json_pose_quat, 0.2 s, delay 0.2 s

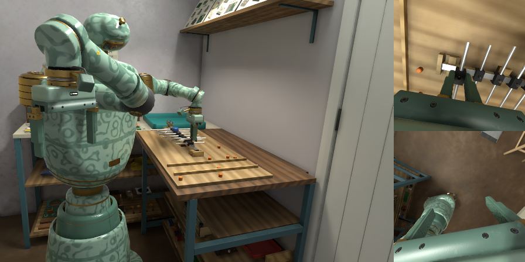R 412 -390 271, 0 0 -100, 0 -100 0, 110. L 282 418 100, 0 0 -100, -76 65 0, 21. Base. Camera 892 -747 440, -44 87 -23, 88 46 6
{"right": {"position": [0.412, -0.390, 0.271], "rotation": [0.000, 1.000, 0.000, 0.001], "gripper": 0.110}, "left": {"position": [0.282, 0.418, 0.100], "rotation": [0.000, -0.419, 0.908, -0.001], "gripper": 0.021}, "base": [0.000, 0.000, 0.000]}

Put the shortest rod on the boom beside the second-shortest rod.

{"left": {"position": [0.284, 0.422, 0.092], "rotation": [0.000, -0.418, 0.908, -0.002], "gripper": 0.000}}
